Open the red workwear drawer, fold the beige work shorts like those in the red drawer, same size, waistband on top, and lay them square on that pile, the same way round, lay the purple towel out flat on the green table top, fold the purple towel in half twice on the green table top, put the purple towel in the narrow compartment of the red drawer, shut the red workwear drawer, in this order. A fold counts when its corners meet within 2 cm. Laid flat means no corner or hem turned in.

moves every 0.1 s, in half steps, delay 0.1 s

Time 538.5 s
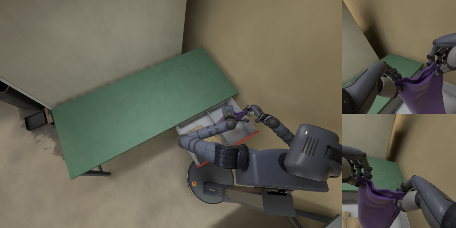C568 R644772371465591520492476597005t515536625i522555626m504557625r487550622l473552609e723754287 L614772369532591525508524403006t514464624i522443626m504443626r487449622l473448609e526753306

R501502568500480500500 L506504542500480500500e537512519
R503502566499480502500 L506504542503480499500e539510521
R501504565499480502500 L505504544503478499500e540510519
R501504568502480501500 L505504544500478500500
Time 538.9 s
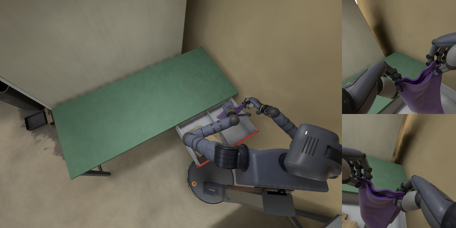C568 R644773385462591514477476595005t515536625i522555626m504557625r487550622l473552609e724748299 L615773378528591530523524406006t514464624i522443626m504442626r487449622l473448609e535756310

R500504567502478501500 L507504545500480500500
R501504565500478500500 L507504545500480500500
R503502566500480500500 L506506542500480500500
R503502566500482500500 L504504541502480501500
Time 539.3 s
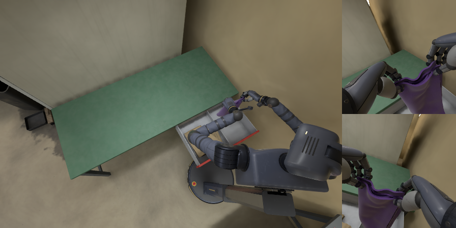C568 R644774399460591508463476590005t516535625i522555626m504556624r487550622l473552609e723740312 L616774388523591534537524410006t514464624i522443626m504442626r487449622l473448609e544757314

R500502555502484501500 L505502537502482501500
R501502543502486501500 L503502528500486500500
R500500529500490500500 L502502518500492500500
R499498516 L501500510500494500500
